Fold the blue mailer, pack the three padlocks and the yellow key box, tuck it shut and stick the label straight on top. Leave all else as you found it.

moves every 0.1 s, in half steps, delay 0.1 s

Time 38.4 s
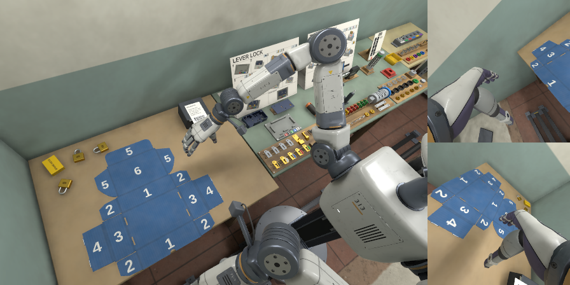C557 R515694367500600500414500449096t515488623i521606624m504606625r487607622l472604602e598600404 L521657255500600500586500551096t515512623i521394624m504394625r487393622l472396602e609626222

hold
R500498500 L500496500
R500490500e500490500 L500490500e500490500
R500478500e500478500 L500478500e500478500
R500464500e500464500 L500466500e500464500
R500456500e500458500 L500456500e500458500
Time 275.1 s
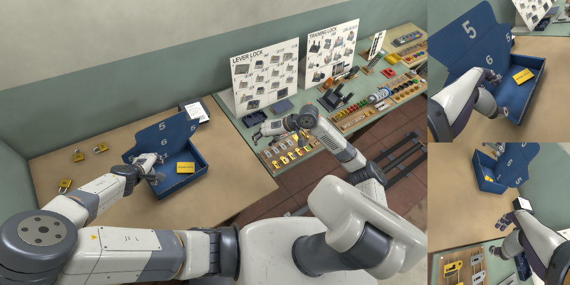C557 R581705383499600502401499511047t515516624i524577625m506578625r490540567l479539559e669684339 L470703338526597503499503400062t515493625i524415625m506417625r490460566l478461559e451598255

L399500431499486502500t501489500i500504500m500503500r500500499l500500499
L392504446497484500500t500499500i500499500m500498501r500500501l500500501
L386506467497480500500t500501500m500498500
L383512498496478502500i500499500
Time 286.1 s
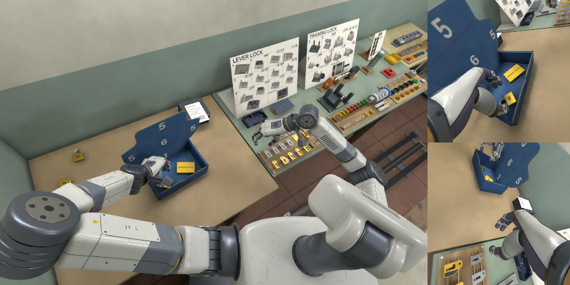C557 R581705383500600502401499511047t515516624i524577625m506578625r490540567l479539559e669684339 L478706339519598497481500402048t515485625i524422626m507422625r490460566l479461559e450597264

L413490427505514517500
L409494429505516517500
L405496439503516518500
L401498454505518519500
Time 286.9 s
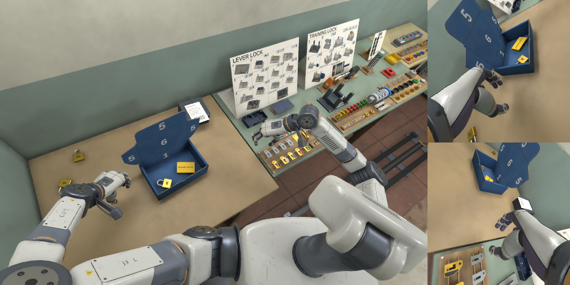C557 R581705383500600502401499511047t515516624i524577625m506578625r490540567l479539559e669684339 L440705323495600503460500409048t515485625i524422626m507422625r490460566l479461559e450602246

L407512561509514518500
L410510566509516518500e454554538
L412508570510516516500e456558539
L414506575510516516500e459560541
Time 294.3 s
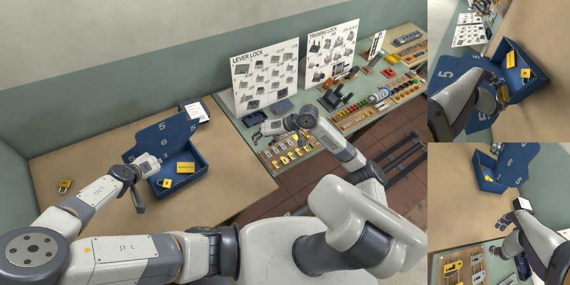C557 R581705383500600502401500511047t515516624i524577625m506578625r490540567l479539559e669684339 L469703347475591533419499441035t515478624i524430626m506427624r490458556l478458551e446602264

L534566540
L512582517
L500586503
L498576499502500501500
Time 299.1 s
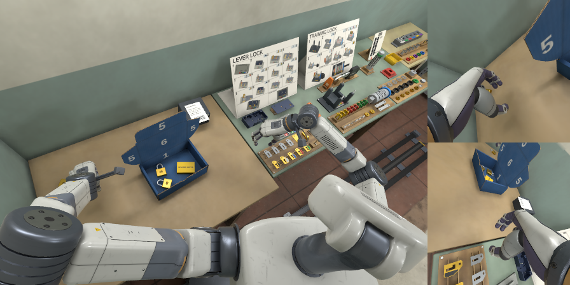C557 R581705383500600502401499511047t515516624i524577625m506578625r490540567l479539559e669684339 L417707334498600501559502419048t515485624i523422626m506422625r490460566l479461559e451596265

L447502506509460495500
L448502504509460495500
L446500503509460495500
L445500504509460495500
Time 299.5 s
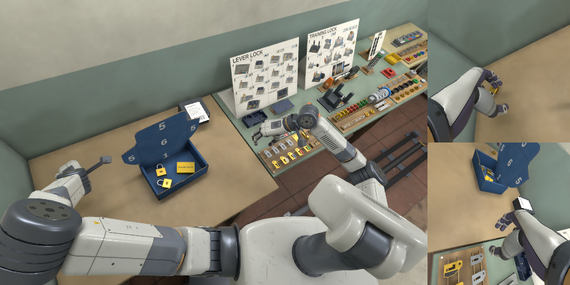C557 R581705383500600502401499511047t515516624i524577625m506578625r490540567l479539559e669684339 L407707335502600507579503439048t515485624i523422626m506422625r490460566l479461559e449598268

L447500506509460495500
L448500504509460495500e495506532
L448500504509460495500
L446502503509460495500
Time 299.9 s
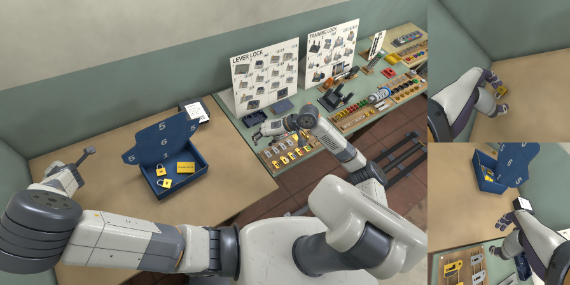C557 R581705383500600502401499511047t515516624i524577625m506578625r490540567l479539559e669684339 L397707336503599514593503463048t515485624i523422626m506422625r490460566l479461559e448599273

L448504504509460495500
L449512503509460495500
L453522504509464495500e483528527
L469538503505478497500e476538511
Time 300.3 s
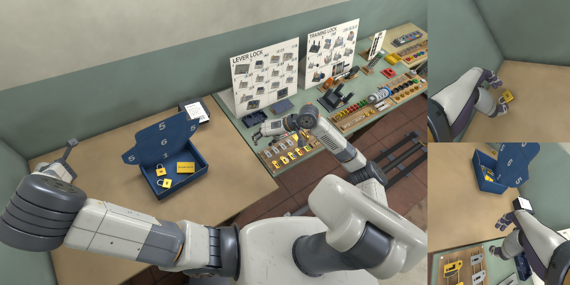C557 R581705383500600502401499511047t515516624i524577625m506578625r490540567l479539559e669684339 L387710337502598522599500489048t515485624i523422626m506422625r490460566l479461559e445603279

L487548500501490498500e471544497
L497536500e479532491
Le491514495
hold
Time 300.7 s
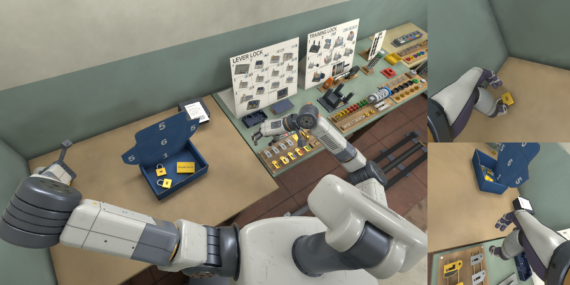C557 R581705383500600502401499511047t515516624i524577625m506578625r490540567l479539559e669684339 L385716337502597522600500493048t515485624i523422626m506422625r490460566l479461559e442609279

hold
hold
L500516500500502500500t500504500i500496500m500496500
L500532500
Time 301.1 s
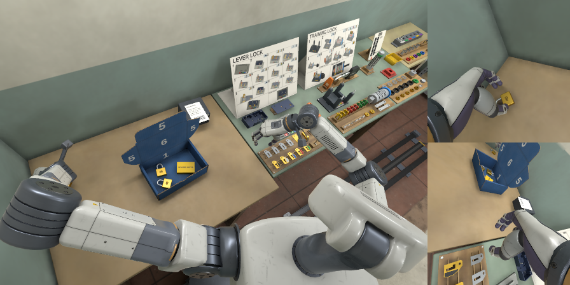C557 R581705383500600502401499511047t515516624i524577625m506578625r490540567l479539559e669684339 L385717337502597522600500493049t515485624i523421626m506421625r490460566l479461559e441610279

L500546500500502500500
L499548502
L500544503500502500500
L499536502
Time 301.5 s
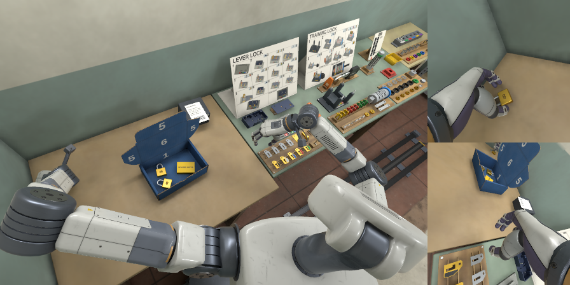C557 R581705383500600502401499511047t515516624i524577625m506578625r490540567l479539559e669684339 L385726337502598522600500492055t515488624i523418626m506418625r490460566l479461559e437618277

L500522500
hold
hold
hold
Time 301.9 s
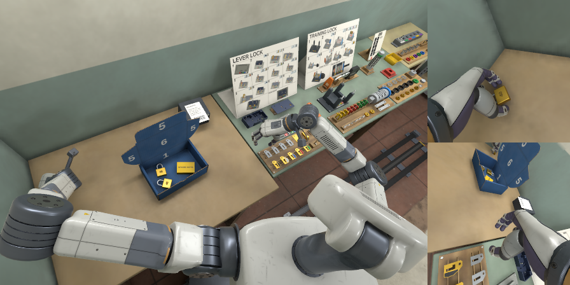C557 R581705383500600502401499511047t515516624i524577625m506578625r490540567l479539559e669684339 L385729337502598522600500492055t515488624i523418626m506418625r490460566l479461559e435621276

Lt500494500i500505500m500505500
hold
Li500505500m500505500
Lt500496500i500505500m500505500
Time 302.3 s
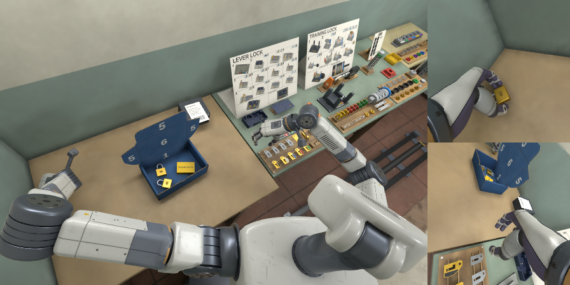C557 R581705383500600502401499511047t515516624i524577625m506578625r490540567l479539559e669684339 L385729337502598522600500492044t515483624i523424626m506424625r490460566l479461559e435621276

Lt500496500i500505500m500505500
Lt500496500i500506500m500505500
Lt500496500i500506500m500505500
Lt501495499i500503499m500502499
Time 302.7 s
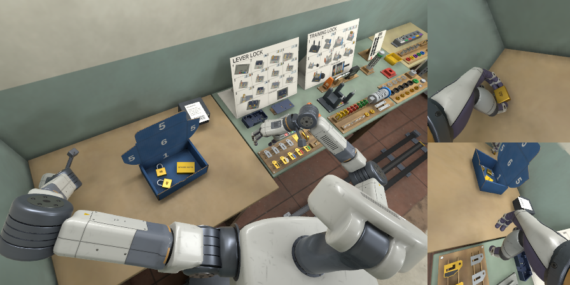C557 R581705383500600502401499511047t515516624i524577625m506578625r490540567l479539559e669684339 L385729337502598522600500492037t515481625i524428626m506428625r490460566l479461559e435621276

Lt502482496i499508498m500507498r500500498l500499498
Lt503470491i498513496m500512495r500500497l501500497
Lt503468490i498516496m500514495r500500497l501499497
Lt503468489i498517495m499516494r500500497l501499498
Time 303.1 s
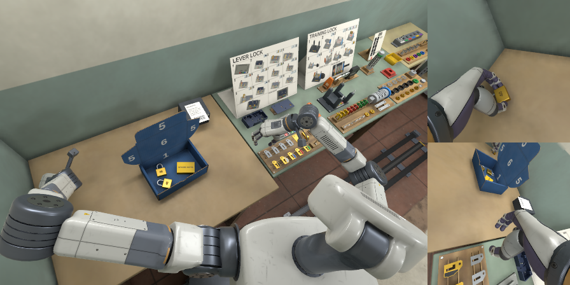C557 R581705383500600502401499511047t515516624i524577625m506578625r490540567l479539559e669684339 L385729337502598522600500492034t515478624i523429625m507429625r490460563l479460556e435621276

L500496500r500500497l501500498
L500484500r500500497l500500498e508484506
L500470500r500500497l500500498e514470508
L500460500e518462509
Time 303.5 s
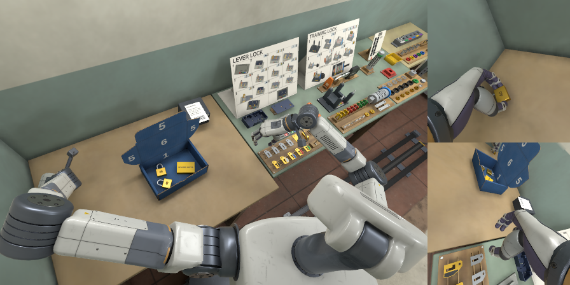C557 R581705383500600502401499511047t515516624i524577625m506578625r490540567l479539559e669684339 L385726337502598522600500492034t515478624i523429625m506429625r490460560l479460554e437618277

L500458500r500499497l500499498e517466508
L500472500e513476506
Le506488502
Lr500499499l500499499
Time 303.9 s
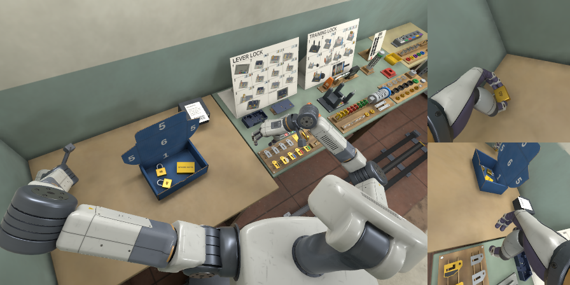C557 R581705383500600502401499511047t515516624i524577625m506578625r490540567l479539559e669684339 L385721337502598522600500492034t515478624i523429625m506429625r490459558l479459552e439613278

hold
L500498500
Lr499499499l500500499
hold
hold
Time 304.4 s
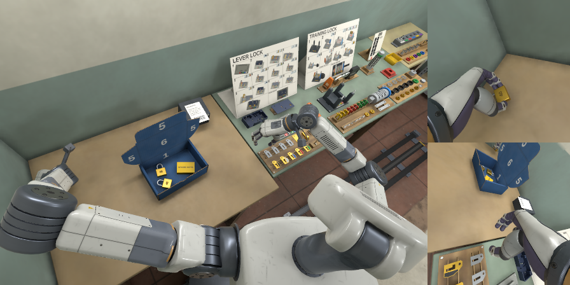C557 R581705383500600502401499511047t515516624i524577625m506578625r490540567l479539559e669684339 L385721337502598522600500492034t515478624i523429625m506429625r490458556l478458551e439613278

L500474500
L503450500500504500500e527456509
L517440498502516501500e533446501
L532452495500528500500e528456484
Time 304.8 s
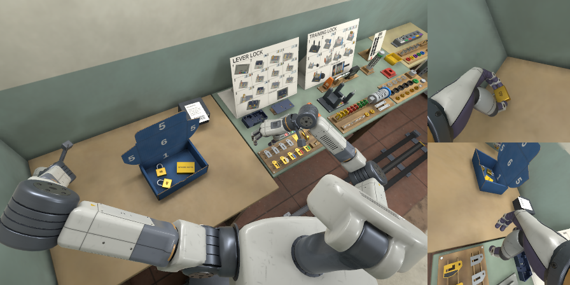C557 R581705383500600502401499511047t515516624i524577625m506578625r490540567l479539559e669684339 L386714337503597522599500488034t515478624i523429625m506429625r490458556l478458551e443607279

L539470496500538500500e516472467
L539486496500542500500e506486461
L541496494500542500500e501494460
L542496496500542500500t502468490r500499499
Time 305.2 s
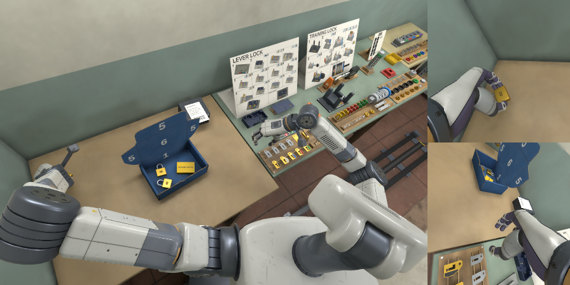C557 R581705383500600502401499511047t515516624i524577625m506578625r490540567l479539559e669684339 L394710336508597521592500462034t515478624i523429625m506429625r490458556l478458551e445603271

L545494495500542500500
L544492497500542500500
L542494496500542500500
L542496496500542500500
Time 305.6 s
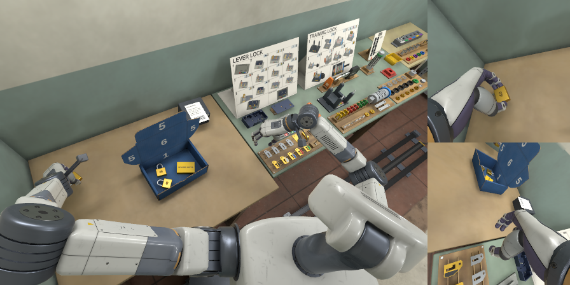C557 R581705383500600502401499511047t515516624i524577625m506578625r490540567l479539559e669684339 L403709336514598517578500437034t514478624i523429625m506429625r490457556l478458551e445603265

L542494496501542498500
L542494496501542498500
L542494496500542500500
L545494495498542499500
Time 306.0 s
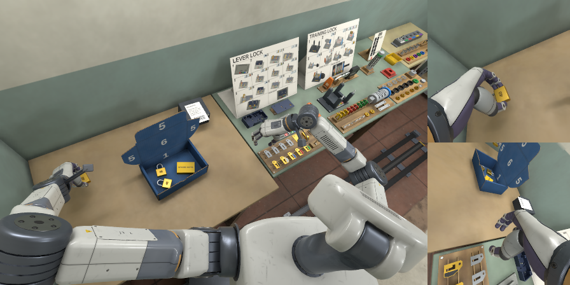C557 R581705383500600502401499511047t515516624i524577625m506578625r490540567l479539559e669684339 L411708334518597513556500417034t514478624i523429625m506429625r490457556l478458551e446602262

L549492493498542499500
L557492490500542500500
L570490480500542500500
L584486470501540498500
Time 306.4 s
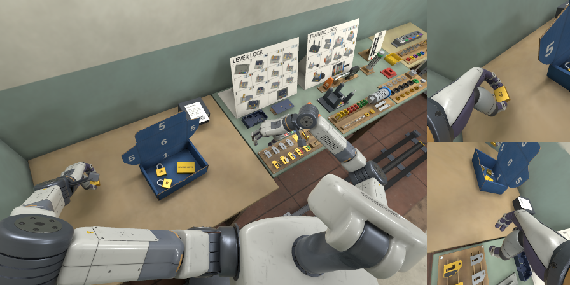C557 R581705383500600502401499511047t515516624i524577625m506578625r490540567l479539559e669684339 L425707331521598506527500404034t514478624i523429625m506429625r490457556l478458551e448600260

L597484460500534500500
L607482460500528500500
L615482472500524500500
L616484493500522497500
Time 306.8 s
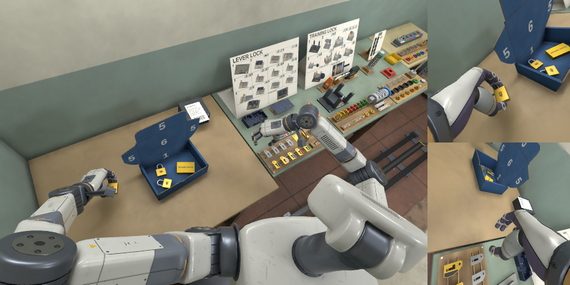C557 R581705383500600502401499511047t515516624i524577625m506578625r490540567l479539559e669684339 L446704325522598502508500400034t514478624i523429625m506429625r490457556l478458551e454595253

L614490525500518497500
L606496550498514499500
L602498565500512500500
L597500571500512500500
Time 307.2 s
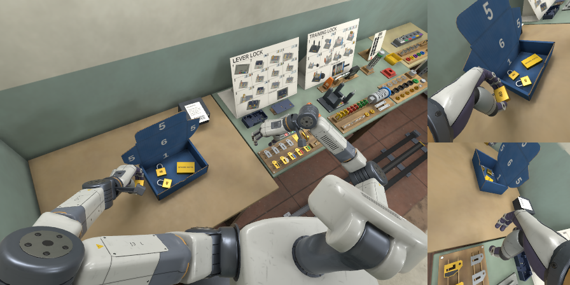C557 R581705383500600502401499511047t515516624i524577625m506578625r490540567l479539559e669684339 L467703334522598499498500400034t514478624i523429625m506429625r490457556l478458551e455593257

L597500574501512498500
L596498575501512498500
L598498576501512498500
L598498576500510500500t504468489m500515495
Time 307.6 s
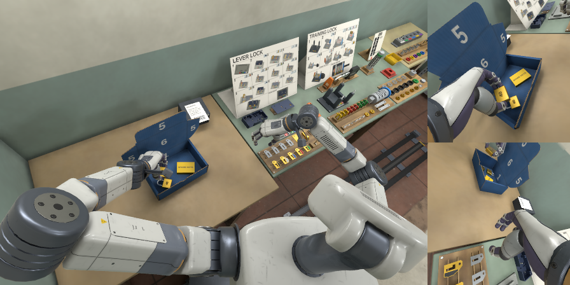C557 R581705383500600502401500511047t515516624i524577625m506578625r490540567l479539559e669684339 L486703349522597497489499401034t514478624i523429625m506429625r490457556l478458551e452595273

L596502575500510500500
L590510573501510498500
L565538553501508498500e481552585
L536566532e457584566
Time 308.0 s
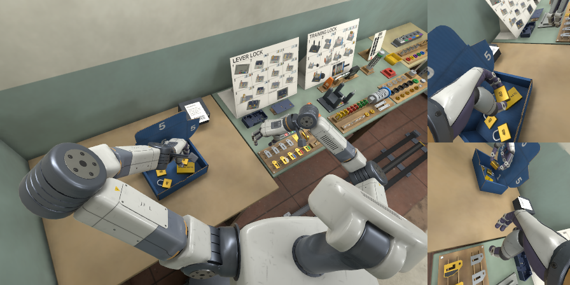C557 R582705383500600502401499511047t515516624i524577625m506578625r490540567l479539559e669684339 L502708361522597495483499401034t514478624i523429625m506429625r490457556l478458551e452599293

L513582513e445602546
L501578506503500500500e449600528
L497560500e465576515
L498540499
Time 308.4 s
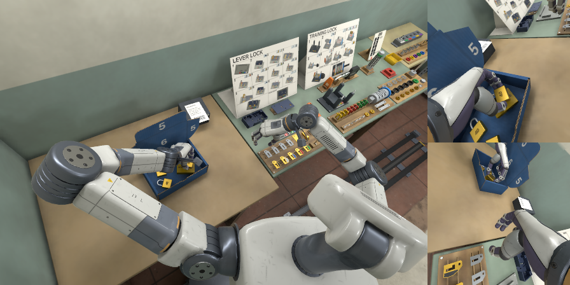C557 R581705383500600502401500511047t515516624i524577625m506578625r490540567l479539559e669684339 L503722362522597496483500401034t514478624i523429625m506429625r490457556l478458551e443617300

L500518500
L500506500
hold
hold
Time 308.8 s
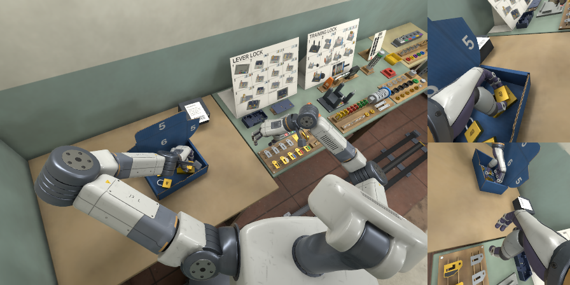C557 R581705383500600502401499511047t515516624i524577625m506578625r490540567l479539559e669684339 L503723362522597496483500401034t514478624i523429625m506429625r490457556l478458551e442620301

L500500500t504475493i499513497m499512496
Lt501491498i500504499m500504499
Lt500501500i500499500m500499500
Lt499503500i500497500m500497500
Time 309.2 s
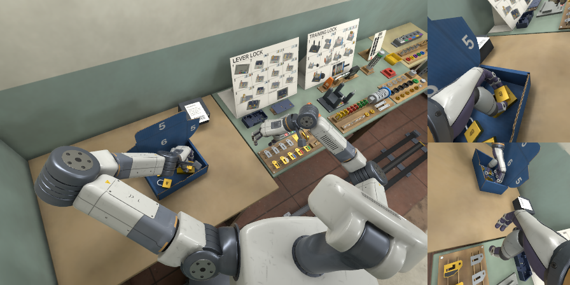C557 R581705383500600502401499511047t515516624i524577625m506578625r490540567l479539559e669684339 L503723362522597496483500401036t514479624i523428625m506428625r490457556l478458551e441620301

Lt500504500i500495500m500495500
Lt500506500i500493500m500493500r500502504l500501504
Lt501504500i500497500m500497500r500501503l500501503
Lt501502500r500502506l501502505
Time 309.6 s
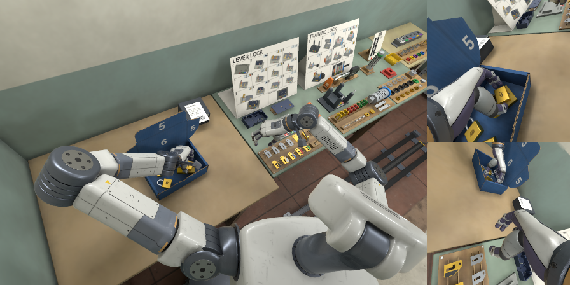C557 R581705383500600502401499511047t515516624i524577625m506578625r490540567l479539559e669684339 L503723362522597496483500401048t514485624i523422625m506422625r490459559l478459554e441620301

L500496500t501500500r500501504l501501502
L500480500t500499500
L500458500t500499500r500500502l500500502
L501434498r500500502
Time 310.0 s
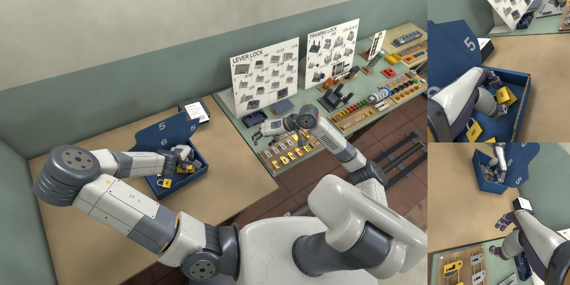C557 R581705383500600502401499511047t515516624i524577625m506578625r490540567l479539559e669684339 L503720362522597496483500401047t515485624i523422625m506422625r490460563l478460556e443616300

L501420498r500500502
L500422500r500500502l500500502
L500440500r500500502
L499466502
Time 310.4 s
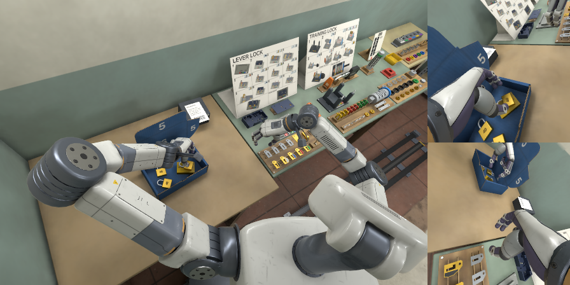C557 R581705383500600502401499511047t515516624i524577625m506578625r490540567l479539559e669684339 L503705362522598497483500401047t515484624i523422625m506422625r490460565l478461559e452600295

Ll501500501
hold
L500500500
hold
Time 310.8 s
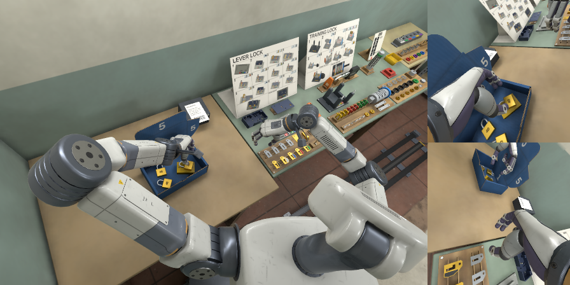C557 R581705383500600502401499511047t515516624i524577625m506578625r490540567l479539559e669684339 L502704362522597496483500401047t515484624i523422625m506422625r490460566l479461559e454597294

R500498500 L503496500
R500488500e500490500 L500490500e502488501
R500476500e500476500 L500478500e502476501
R500462500e500462500 L500464500e500462500
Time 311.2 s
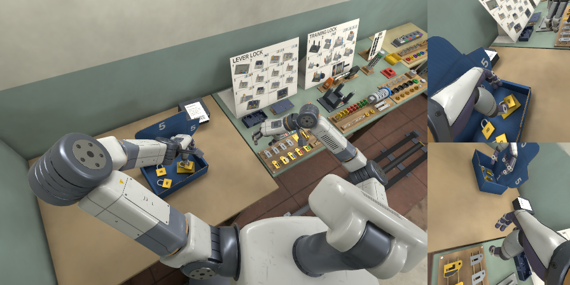C557 R581703383500600502401499511047t515516624i524577625m506578625r490540567l479539559e669682339 L503701362522597496483500401047t515484624i523422625m506422625r490460566l479461559e454595294

R501454498e500456500 L500452500e504452498
R500444500e499450502 L500442500e511442496
R500446500e499450502 L500446500e507444498
R500448500e499450502 L500450500e504450498
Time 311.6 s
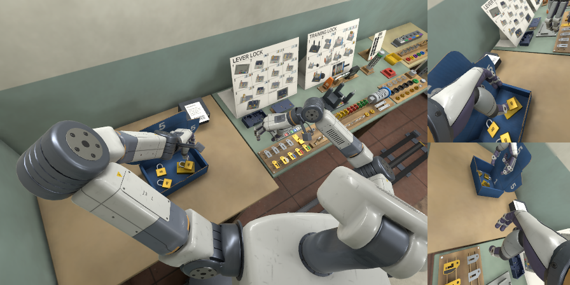C557 R581692383500600502401499511047t515516624i524577625m506578625r490540567l479539559e669672339 L503690362522597496483500401047t515484624i523422625m506422625r490460566l479461559e456584293

R500456500e500454500 L500456500e497456500
R500456500e500454500 L499456502e497456500
R500456500e500456500 L500456500e499456502
R500454500e500454500 L500454500e501454498
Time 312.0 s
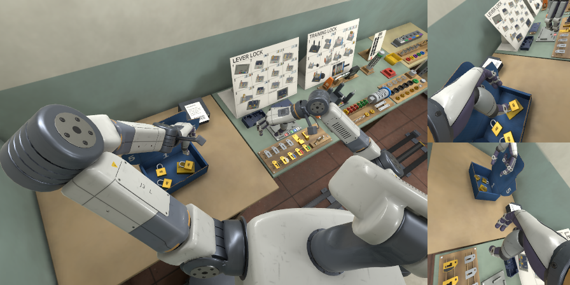C557 R581684383500600502401499511047t515516624i524577625m506578625r490540567l479539559e669663339 L503682362522597496483500401047t515484624i523422625m506422625r490460566l479461559e456576294

R500456500e500456500 L500456500e500456500
R500456500e500456500 L500456500e500456500
R500458500e500456500 L500458500e499456502
R500456500e500456500 L500456500e500456500
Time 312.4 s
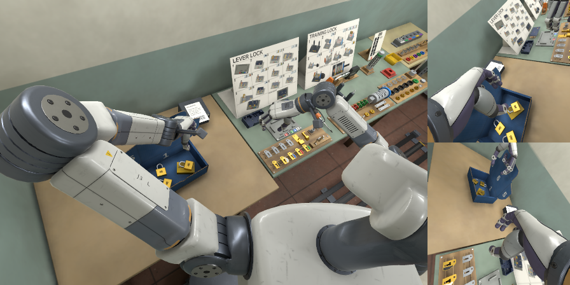C557 R581675383500600502401499511047t515516624i524577625m506578625r490540567l479539559e669654339 L503673362522597496483500401047t515484624i523422625m506422625r490460566l479461559e456567294

R500458500e500456500 L500458500e497458500
R500458500e500456500 L500456500e498458499
R500456500e500456500 L500456500e500456500
R500458500e500458500 L500458500e497458500
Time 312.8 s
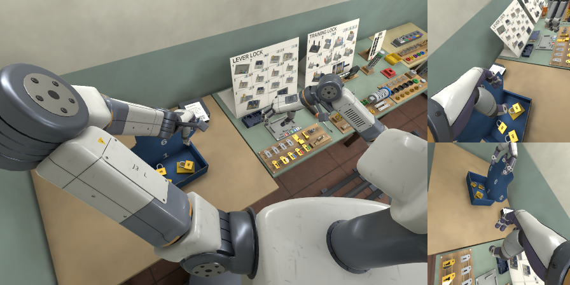C557 R581666383500600502401499511047t515516624i524577625m506578625r490540567l479539559e669645339 L503664362522597496483500401047t515484624i523422625m506422625r490460566l479461559e456558293

R500468500e500462497 L500468500e491468505
R500480500e500474497 L500480500e488482506
Re501488498
hold
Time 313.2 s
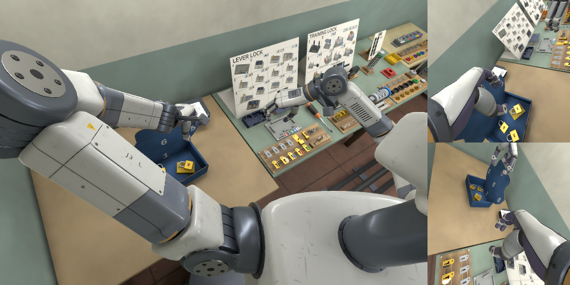C557 R581662383500600502401499511047t515516624i524577625m506578625r490540567l479539559e669640339 L503660362522597496483500401047t515484624i523422625m506422625r490460566l479461559e454554294

hold
hold
hold
hold
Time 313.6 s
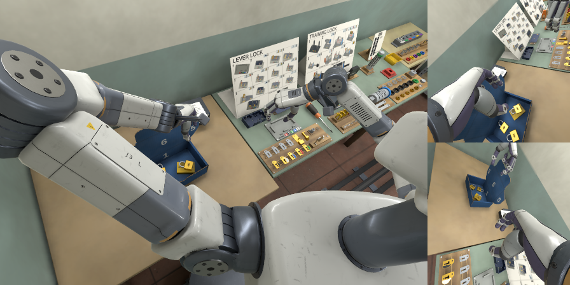C557 R581662383500600502401499511047t515516624i524577625m506578625r490540567l479539559e669640339 L503660362522597496483500401047t515484624i523422625m506422625r490460566l479461559e454554294

B501499505
B502497516
B503494529
B505491542
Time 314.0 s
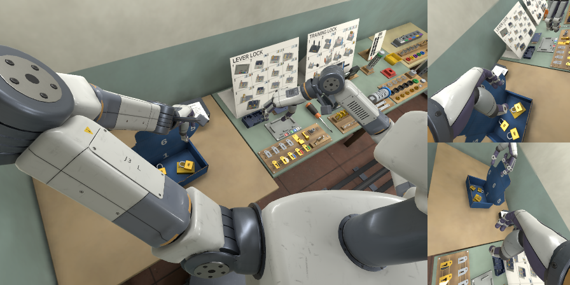C557 R575662385499600502400499505047t515516624i524577625m506578625r490540567l479539559e666640344 L498660359522597498489500401047t515484624i523422625m506422625r490460566l479461559e454554290

B506488553
B507486563
B507484569
B506483575
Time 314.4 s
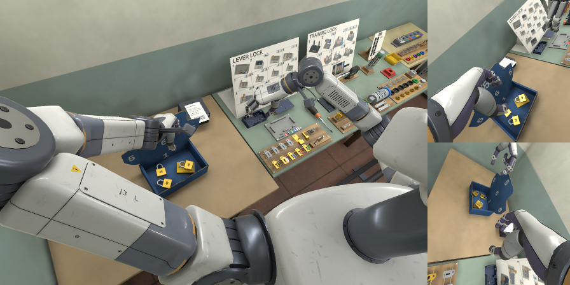C557 R556662386499600502401499486047t515516624i524577625m506578625r490540567l479539559e654640362 L485660347522597502508500400047t515484624i523422625m506422625r490460566l479461559e455554271

B506482577
B505481578
B503482575
B502483570
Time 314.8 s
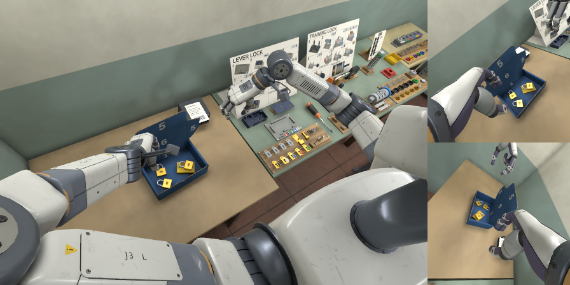C557 R535662382499600501407499464047t515516624i524577625m506578625r490540567l479539559e636640381 L475660327521597507530500405047t515484624i523422625m506422625r490460566l479461559e462554247

B501485563
B500487553
B500490542
B500493530
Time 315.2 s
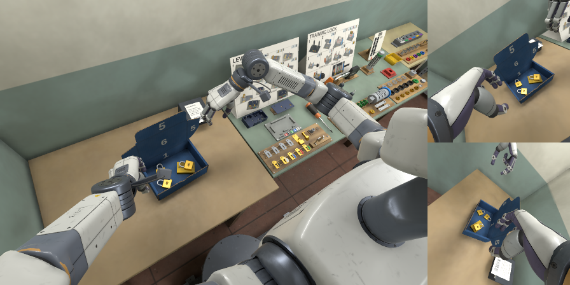C557 R523662377499600501412500452047t515516624i524577625m506578625r490540567l479539559e620640391 L471660314520597510543500410047t515484624i523422625m506422625r490460566l479461559e470554231

B500496517
hold
hold
hold
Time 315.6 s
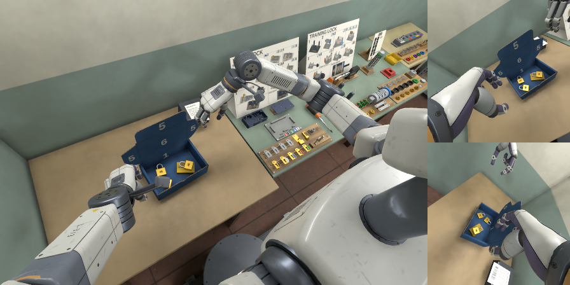C557 R521662375499600501414499449047t515516624i524577625m506578625r490540567l479539559e617640392 L470660311520597510545500411047t515484624i523422625m506422625r490460566l479461559e472554228

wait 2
L497500500
L493498499502498501500
L484496497505494504500
L474492494505492507500
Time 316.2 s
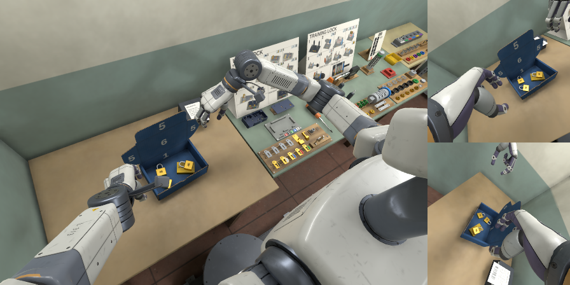C557 R521662376498600501414499449047t515516624i524577625m506578625r490540567l479539559e617640392 L469660311519598512547502412047t515484624i523422625m506422625r490460566l479461559e472555226

L466490491507488508500
L458488489510486510500e493532445
L454490486512484510500e489548434
L449492484511480512500e488556432
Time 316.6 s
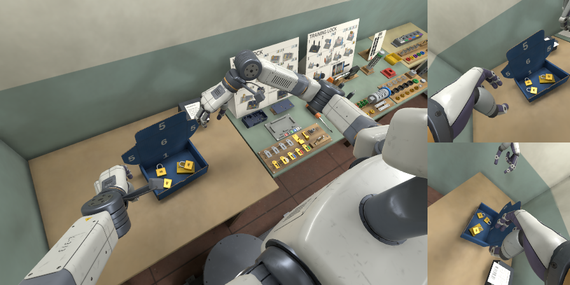C557 R521662375498600501414499449047t515516624i524577625m506578625r490540567l479539559e617640392 L462658310512598518553509416047t515484624i523422625m506422625r490460566l479461559e471560217

L447494483510478510500e488564432
L450498483510478510500e488574432
L454502484511478509500e489586434
L459510485509478508500e488600442
